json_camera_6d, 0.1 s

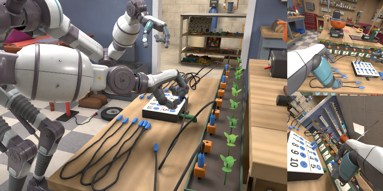R 130 19 836, 64 67 38, 62 -74 26, 0, tips 25 45 133, 27 71 135, 9 56 78. L 62 -245 1199, -6 95 -31, -99 -3 10, 50, tips 21 -10 153, 22 -106 155, 9 -54 92. Base. Camera 409, 0 -93 -37
{"right": {"position": [0.130, 0.019, 0.836], "rotation": [-0.451, -0.068, 0.890, 0.622, -0.739, 0.259], "gripper": 0.000, "thumb": [0.025, 0.045, 0.133], "index": [0.027, 0.071, 0.135], "middle": [0.009, 0.056, 0.078]}, "left": {"position": [0.062, -0.245, 1.199], "rotation": [-0.086, -0.317, -0.945, -0.994, -0.033, 0.102], "gripper": 0.050, "thumb": [0.021, -0.010, 0.153], "index": [0.022, -0.106, 0.155], "middle": [0.009, -0.054, 0.092]}, "base": [0.000, 0.000, 0.000]}

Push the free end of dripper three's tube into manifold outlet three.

{"right": {"position": [0.127, 0.012, 0.845], "rotation": [-0.509, 0.072, 0.858, 0.530, -0.759, 0.378], "gripper": 0.000, "thumb": [0.025, 0.051, 0.131], "index": [0.028, 0.065, 0.132], "middle": [0.009, 0.056, 0.078]}, "left": {"position": [0.062, -0.245, 1.199], "rotation": [-0.086, -0.317, -0.944, -0.994, -0.034, 0.102], "gripper": 0.050, "thumb": [0.022, -0.010, 0.153], "index": [0.022, -0.106, 0.155], "middle": [0.009, -0.055, 0.092]}, "base": [0.000, 0.000, 0.000]}
